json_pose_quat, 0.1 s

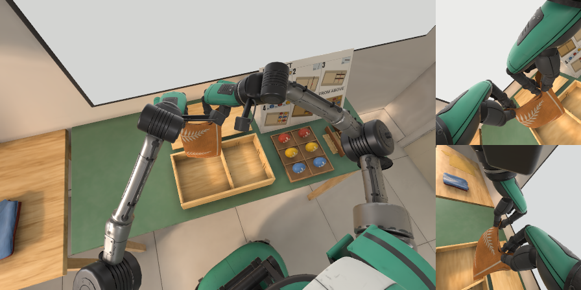R 542 -140 391, 10 6 -99, 87 47 12, 0, tips 17 38 125, 25 52 126, 6 48 126, -10 43 56, -22 42 51. L 581 -62 391, 10 -5 -99, -86 49 -11, 0, tips 15 -36 126, 24 -48 125, 8 -49 127, -10 -43 56, -22 -42 51. Base. Camera 247 55 909, 37 -27 -89, -57 -82 1
{"right": {"position": [0.542, -0.140, 0.391], "rotation": [0.028, 0.510, 0.858, 0.052], "gripper": 0.000, "thumb": [0.017, 0.038, 0.125], "index": [0.025, 0.052, 0.126], "middle": [0.006, 0.048, 0.126], "ring": [-0.010, 0.043, 0.056], "little": [-0.022, 0.042, 0.051]}, "left": {"position": [0.581, -0.062, 0.391], "rotation": [0.031, -0.500, 0.864, -0.047], "gripper": 0.000, "thumb": [0.015, -0.036, 0.126], "index": [0.024, -0.048, 0.125], "middle": [0.008, -0.049, 0.127], "ring": [-0.010, -0.043, 0.056], "little": [-0.022, -0.042, 0.051]}, "base": [0.000, 0.000, 0.000]}

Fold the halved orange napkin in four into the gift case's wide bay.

{"right": {"position": [0.548, -0.135, 0.387], "rotation": [0.020, 0.507, 0.861, 0.032], "thumb": [0.016, 0.052, 0.120], "index": [0.022, 0.042, 0.123], "middle": [0.005, 0.040, 0.122], "ring": [-0.011, 0.042, 0.056], "little": [-0.021, 0.041, 0.051]}, "left": {"position": [0.586, -0.054, 0.388], "rotation": [0.023, -0.523, 0.851, -0.036], "thumb": [0.016, -0.054, 0.120], "index": [0.022, -0.041, 0.122], "middle": [0.006, -0.041, 0.122], "little": [-0.021, -0.042, 0.051]}, "base": [0.000, 0.000, -0.001]}
